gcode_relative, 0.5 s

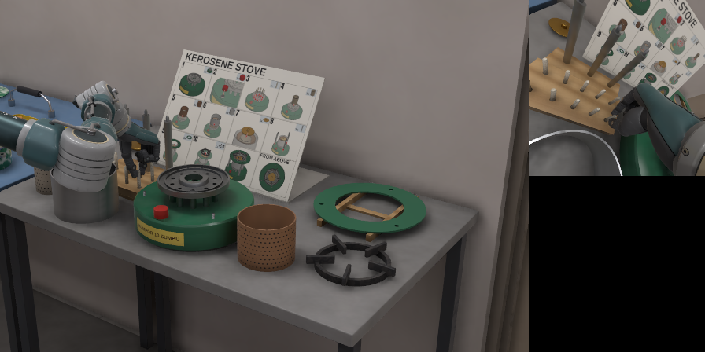R 532 -259 69, 0 0 -100, 99 -16 0, 0, tips 15 36 125, 16 56 126, 6 43 74, -10 40 66, -21 39 60. Base. Camera -741 -1520 840, 75 53 -40, 58 -81 1

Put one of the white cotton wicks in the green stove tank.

G91 G1 X0.0 Y-1.3 Z30.6
M100 (thumb) 0.8 7.2 -1.8
M100 (index) 0.2 -4.9 -1.6
M100 (middle) 0.1 0.1 -5.6
M100 (ring) 0.2 -0.2 -5.5
M100 (little) 0.8 0.1 -4.3
